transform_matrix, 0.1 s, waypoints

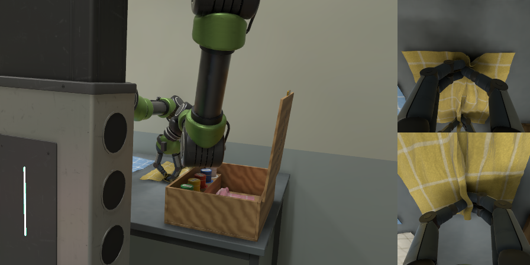R 551 89 813, 0 -1 -100, 0 -100 1, 0, tips 0 -2 137, 12 11 142, -12 11 142. L 730 89 814, 1 0 -100, 1 -100 0, 0, tips 0 4 139, 12 -6 143, -12 -6 143. Base. Camera -559 -438 1200, 92 35 -18, 36 -93 5
right matrix: 1.000 -0.001 -0.002 0.551 -0.001 -1.000 -0.007 0.089 -0.002 0.007 -1.000 0.813; gripper: 0.000; thumb: 0.000 -0.002 0.137; index: 0.012 0.011 0.142; middle: -0.012 0.011 0.142
left matrix: 1.000 0.008 0.008 0.730 0.008 -1.000 0.003 0.089 0.008 -0.003 -1.000 0.814; gripper: 0.000; thumb: 0.000 0.004 0.139; index: 0.012 -0.006 0.143; middle: -0.012 -0.006 0.143
base: 0.000 0.000 0.000

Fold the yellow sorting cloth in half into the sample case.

right matrix: 1.000 0.002 -0.005 0.551 0.002 -1.000 -0.006 0.090 -0.005 0.006 -1.000 0.811; thumb: 0.000 0.009 0.134; index: 0.012 -0.002 0.139; middle: -0.012 -0.003 0.139
left matrix: 1.000 0.006 0.016 0.732 0.006 -1.000 0.001 0.089 0.016 -0.001 -1.000 0.814; thumb: 0.000 -0.009 0.133; index: 0.012 0.006 0.139; middle: -0.012 0.005 0.139
base: 0.000 0.000 -0.001
